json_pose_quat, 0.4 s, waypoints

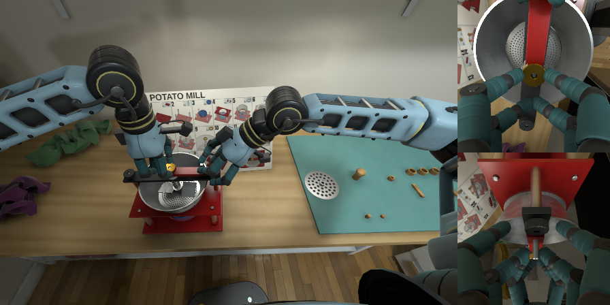R 392 -7 1056, 8 67 -74, -99 12 0, 50, tips 19 -33 131, 19 33 131, -19 14 131, -19 -13 131. L 401 103 1067, 0 0 -100, -100 3 0, 19, tips 19 18 130, 19 -18 131, -19 -6 126, -19 5 127. Base. Camera 131 -13 1410, 64 -11 -76, -16 -99 0
{"right": {"position": [0.392, -0.007, 1.056], "rotation": [0.271, -0.617, 0.699, 0.239], "gripper": 0.050, "thumb": [0.019, -0.033, 0.131], "index": [0.019, 0.033, 0.131], "middle": [-0.019, 0.014, 0.131], "ring": [-0.019, -0.013, 0.131]}, "left": {"position": [0.401, 0.103, 1.067], "rotation": [0.000, 0.695, -0.719, 0.001], "gripper": 0.019, "thumb": [0.019, 0.018, 0.130], "index": [0.019, -0.018, 0.131], "middle": [-0.019, -0.006, 0.126], "ring": [-0.019, 0.005, 0.127]}, "base": [0.000, 0.000, 0.000]}

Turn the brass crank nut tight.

{"right": {"gripper": 0.051, "index": [0.019, 0.034, 0.131], "middle": [-0.019, 0.010, 0.131], "ring": [-0.019, -0.012, 0.131]}, "left": {"position": [0.416, 0.096, 1.068], "rotation": [-0.001, 0.294, -0.956, 0.002], "gripper": 0.004, "thumb": [0.019, 0.004, 0.125], "index": [0.019, 0.005, 0.121], "middle": [-0.019, 0.003, 0.122], "ring": [-0.019, -0.004, 0.122]}}
